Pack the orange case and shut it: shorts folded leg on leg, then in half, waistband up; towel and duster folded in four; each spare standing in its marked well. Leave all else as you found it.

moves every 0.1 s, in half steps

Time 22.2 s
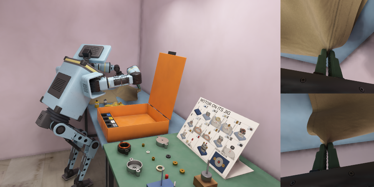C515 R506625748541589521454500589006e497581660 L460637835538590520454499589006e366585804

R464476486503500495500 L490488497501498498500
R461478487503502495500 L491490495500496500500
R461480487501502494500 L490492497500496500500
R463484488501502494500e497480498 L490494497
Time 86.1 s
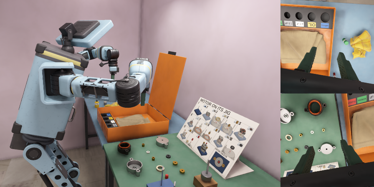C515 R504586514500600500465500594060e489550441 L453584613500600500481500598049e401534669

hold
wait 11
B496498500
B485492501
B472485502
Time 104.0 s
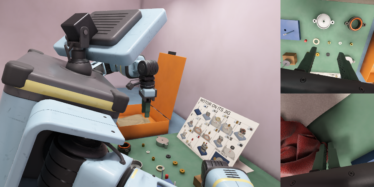C515 R561649384501600503400501508006e548578308 L509583466500600500479500598049e455534521

R494506499
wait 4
R496506500
hold
hold
R497494501500500500500
R496488500501502503500
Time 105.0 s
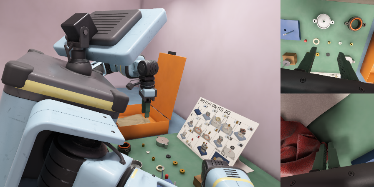C515 R561648384501600503400501508006e548578308 L509584466500600500479500598049e455534521

R497476498501504503500
R500464500499504502500
R504456500500508500500
R508452498500512500500
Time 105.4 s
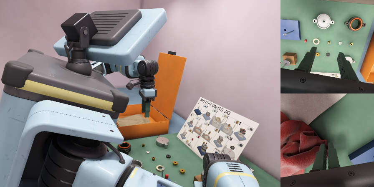C515 R561641384500600503401500512006e548575307 L509583466500600500479500598049e455534521

R514452496500516500500
R521454496500520500500
R526456494500522500500
R529456494500522500500
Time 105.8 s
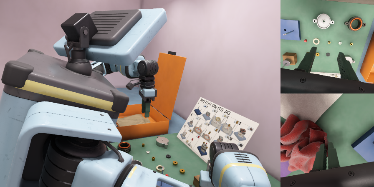C515 R565631383501600504403500526006e549571306 L509583466500600500479500598049e455534521

R532456493500522500500
R534454492500524500500e505474499
R532456493500524500500e504472500
R529456494500522500500
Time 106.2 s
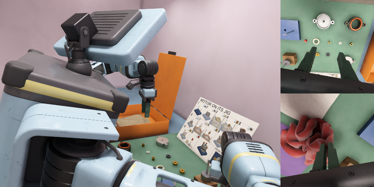C515 R572621382501600503409499542006e550566306 L509583466500600500479500598049e455534521

R524454495500522500500
R521454496500524500500
R520450498501524498500
R518450497502524497500
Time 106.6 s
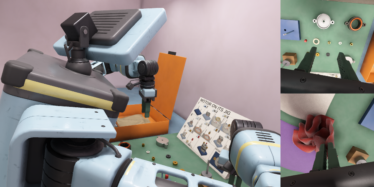C515 R577611381502600504417499556006e551561306 L509584466500600500479500598049e455534521

R516450496502524497500
R516450496501524498500
R516450496503524499500
R515448497503524499500
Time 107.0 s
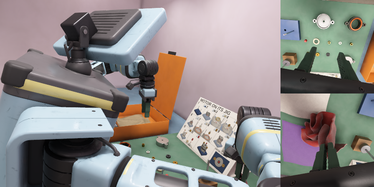C515 R581600380504600505429500570005e551557306 L509583466500600500479500598049e455534521

R515448497501526498500
R513448498501524498500e502470504
R510454499501522498500
R508460498501520498500
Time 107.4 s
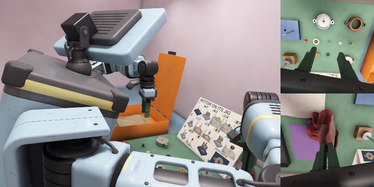C515 R584589379506600505442500582005e552551307 L509584466500600500479500598049e455534521

R504468500501514498500
R503478499500510500500
hold
R502496501
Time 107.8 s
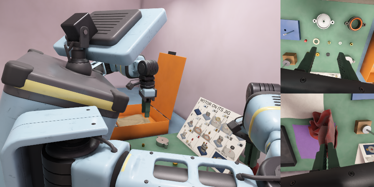C515 R584584379507600505449499586005e552549308 L509583466500600500480500598049e455534521

hold
R500500500
hold
hold
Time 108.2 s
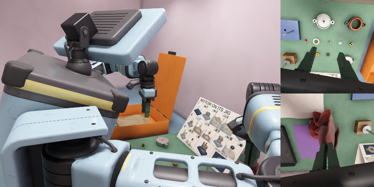C515 R584584379507600505449499586005e552549308 L509583466500600500479500598049e455534521

hold
hold
hold
hold
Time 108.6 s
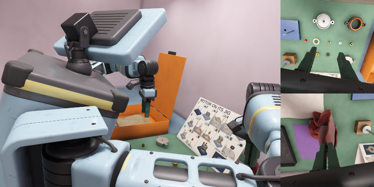C515 R584584379507600505449499586005e552549308 L509584466500600500479500598049e455534521

hold
hold
hold
hold
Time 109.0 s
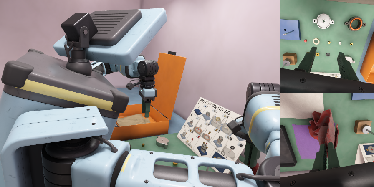C515 R584584379507600505449499586005e552549308 L509584466500600500479500598049e455534521

hold
hold
hold
hold
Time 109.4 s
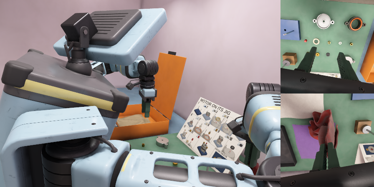C515 R584584379507600505449499586005e552549308 L509584466500600500479500598049e455534521

hold
hold
R501490498502500497500 L501500498499502497503
R503478499 L502498497500506496506
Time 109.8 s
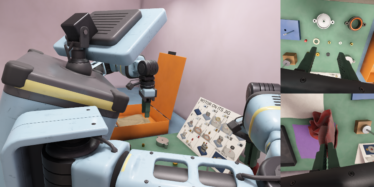C515 R584584379508600505448500586005e552549307 L509584466501600500480500598049e455534521

R504464498503502495500 L500496496500510493500
R505456499505502491500 L503496495500514491505
R506446497506500490500 L504496493500518488500
R506438497506500490500 L506494490501520487505
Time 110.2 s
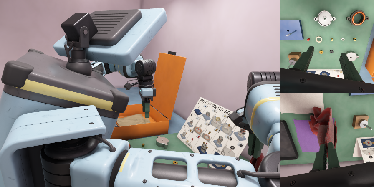C515 R585576379512599508449499586005e551546306 L509583465506600500488501599060e454534522

R506434497506500490500 L504492489499518486500
R506434497507502488500e496468495 L504492489499518486505
R505434499507502488500e493468492 L503492490500520488500
R504434498507500488500e495470497 L506492490501520487505
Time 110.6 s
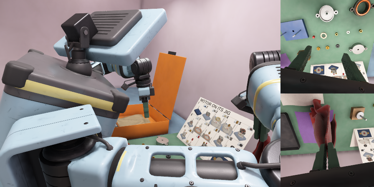C515 R587560378522597513449500586005e550539305 L510581463517599498505502600070e452535523

R504434498506500490500e493472496 L506490490499520486500
R504436498506500490500 L504492489499520486505
R503434502507500488500 L504490489499520486500
R503434502507502488500e489458496 L504492489498520487505
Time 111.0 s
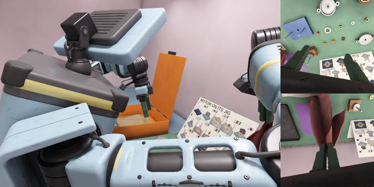C515 R588546378529594518448500586005e549533305 L511579460527596494520501598080e450535523

R503432502507502488500e485452494 L505490487496520486500
R502432501508500486500 L503490486495520485505
R502434501508500486500 L503488486494520487500
R502436501508500486500 L505490487494520487505
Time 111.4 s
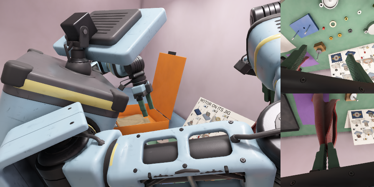C515 R588531378538589523449500586005e547525304 L512577457535593486534501594090e446537525

R502434501508500486500 L505488487492520486500
R500432500508500486500 L503488486492520486505
R499434502508500486500 L503486483492520486500
R499434502508500486500 L504486484492520486505
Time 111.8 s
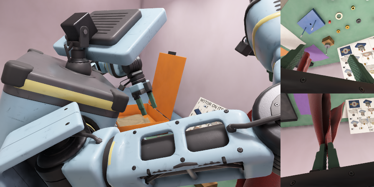C515 R588517378547584529448500586005e545520305 L513574454542587475548502588100e442539526

R498434499508502486500e486466504 L504486484494520487500
R498432499508502486500 L503486486494520487503e485502503
R498440499507500488500 L503486486493518489500
R498446499506500490500 L502486488493516489500
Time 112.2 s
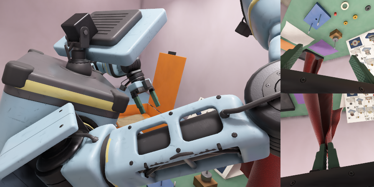C515 R588504378554578532449500586005e542514306 L514571451545583466559501580108e439540527

R500462500504500493500 L502492492495512493500
R498472499503500495500 L501494494497508494500
R498488499
R500496500
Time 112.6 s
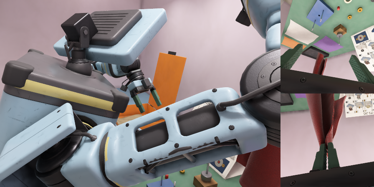C515 R587497378557574535448500586005e541511307 L515569450547579459566500575108e438541527

hold
hold
hold
hold
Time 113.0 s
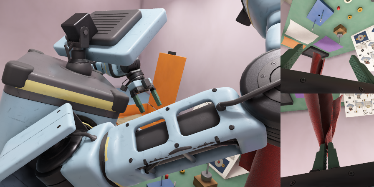C515 R587497378557574535448500586005e541511307 L515569450547579460566500575108e438541527

hold
hold
hold
hold
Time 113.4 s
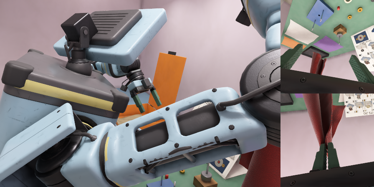C515 R587497378557574535448500586005e541511307 L515569450547579460566500575108e438541527

hold
hold
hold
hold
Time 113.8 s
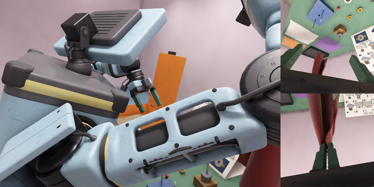C515 R587497378557574535448500586005e541511307 L515569450547579460566500575108e438541527

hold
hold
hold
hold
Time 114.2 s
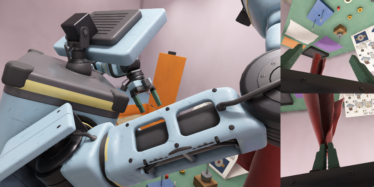C515 R587497378557574535448500586005e541511307 L515569450547579460566500575108e438541527

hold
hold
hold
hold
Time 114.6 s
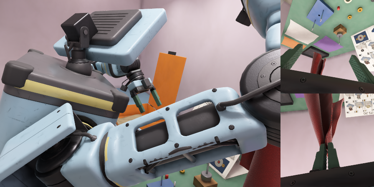C515 R587497378557574535448500586005e541511307 L515569450547579460566500575108e438541527

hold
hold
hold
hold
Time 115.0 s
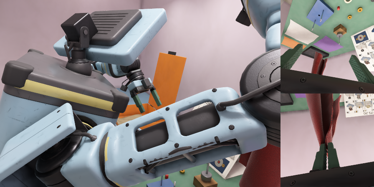C515 R587497378557574535448500586005e541511307 L515569450547579460566500575108e438541527

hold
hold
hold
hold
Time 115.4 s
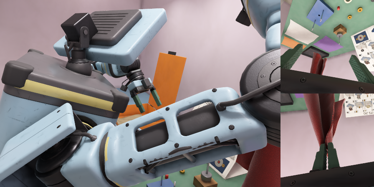C515 R587497378557574535448500586005e541511307 L515569450547579460566500575108e438541527

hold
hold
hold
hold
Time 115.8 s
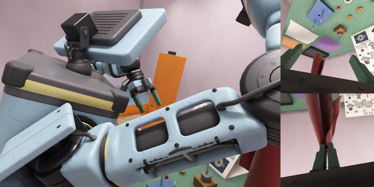C515 R587497378557574535448500586005e541511307 L515569450547579460566500575108e438541527

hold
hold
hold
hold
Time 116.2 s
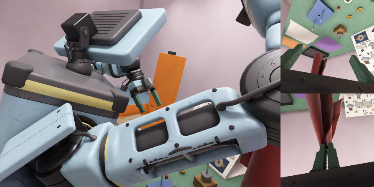C515 R587497378557574535448500586005e541511307 L515569450547579460566500575108e438541527

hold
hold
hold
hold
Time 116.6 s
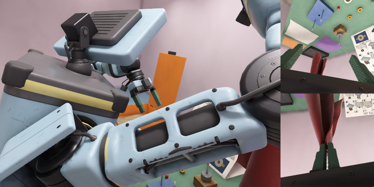C515 R587497378557574535448500586005e541511307 L515569450547579460566500575108e438541527

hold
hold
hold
B499502500
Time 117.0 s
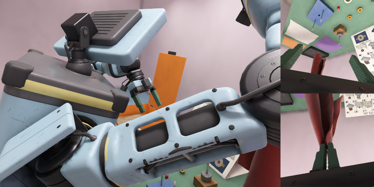C515 R587497378557574535448500586005e541511307 L515569450547579460566500575108e438541527

B496506500
B493511500
B489516500
B486521500
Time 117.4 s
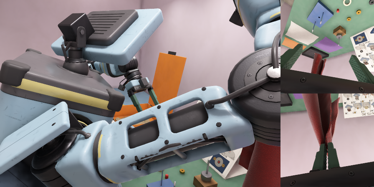C515 R584497381557574535448500586005e537511310 L511570452547579460566500575108e434541530

B483525499
B481529499
R497498501 B479532499
B477534500
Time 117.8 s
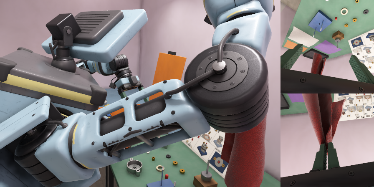C515 R572497389557574535449500586005e525511318 L499569461546579460566500575108e422541538

B476536500
B476537500
B476537499
B476535499
